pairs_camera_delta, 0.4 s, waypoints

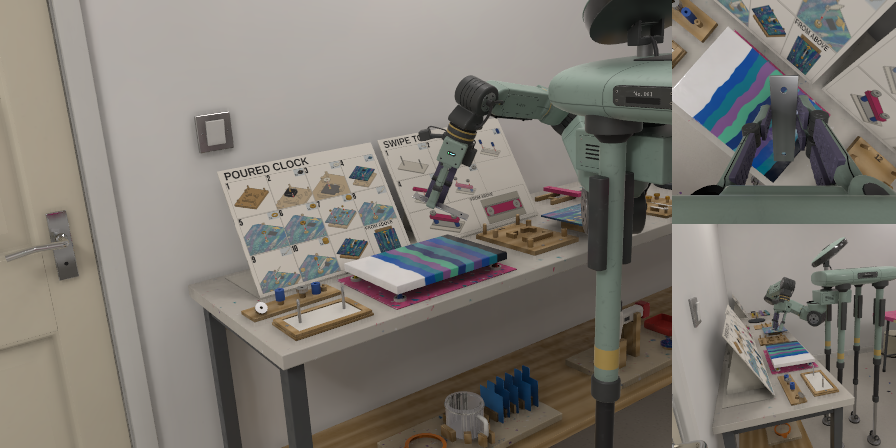R 222 -60 1562, -30 86 42, 30 -33 89, 31. Base. Camera 539, -9 -96 -26

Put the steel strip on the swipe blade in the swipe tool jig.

position x=+0 y=+0 z=-1 rotation rx=+0.2 ry=+0.1 rz=-0.3 grip=-9 | base forward=-7 left=+39 turn_left=+6.2
